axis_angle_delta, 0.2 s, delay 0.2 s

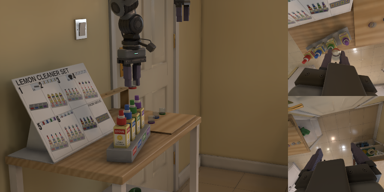R 348 -394 410, 0 0 -100, 0 -100 0, 94. L 231 440 220, 0 0 -100, -40 -92 0, 28. Base. Camera -477 1834 505, 42 -88 -21, -90 -43 -1

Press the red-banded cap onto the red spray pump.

right position: 0.0 0.0 0.0; rotation: -0.98 0.19 0.01 0.1
left position: -2.7 9.4 0.1; rotation: 0.27 -0.85 0.46 0.1; gripper: 1.9
base: 0.0 0.0 0.0
